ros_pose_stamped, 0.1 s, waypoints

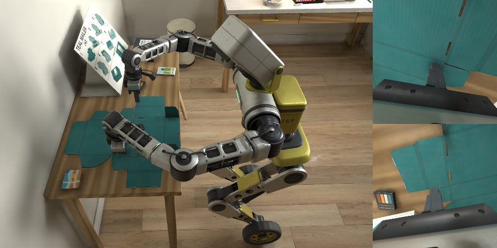R 516 -147 69, 0 5 -100, 2 100 5, 0. L 564 94 15, -1 -16 -99, 1 99 -16, 0. Base. Camera 357 860 985, -4 -68 -73, -100 6 0
right_pose: {position: {x: 0.5164, y: -0.1475, z: 0.0690}, orientation: {x: 0.008, y: 1.000, z: 0.024, w: 0.001}}
right_gripper: {position: 0.0000}
left_pose: {position: {x: 0.5640, y: 0.0939, z: 0.0152}, orientation: {x: -0.006, y: -0.997, z: 0.082, w: 0.003}}
left_gripper: {position: 0.0000}
base: {forward: 0.0000, left: 0.0000, turn_left: 0.000}

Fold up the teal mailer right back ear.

right_pose: {position: {x: 0.5370, y: -0.1632, z: 0.0570}, orientation: {x: 0.008, y: 0.999, z: 0.033, w: 0.002}}
right_gripper: {position: 0.0005}
left_pose: {position: {x: 0.5647, y: 0.0946, z: 0.0066}, orientation: {x: -0.005, y: -0.997, z: 0.080, w: 0.000}}
left_gripper: {position: 0.0013}
